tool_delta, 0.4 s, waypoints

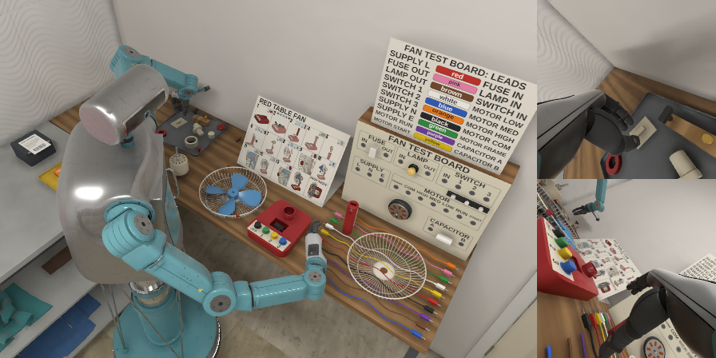R 190 1189 880, 30 70 64, -11 -65 76, 96, tips 15 -12 123, 21 106 124, 4 106 125. L -362 1194 1602, -2 100 -1, 69 1 -72, 20, tips 15 -29 124, 21 -65 125, 4 -65 125. Base. Camera 1281, 2 71 70, 100 -2 0

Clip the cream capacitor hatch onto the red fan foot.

R500500500t500500500i500500500 L495471531499503491499t500500500i500500500m500500500
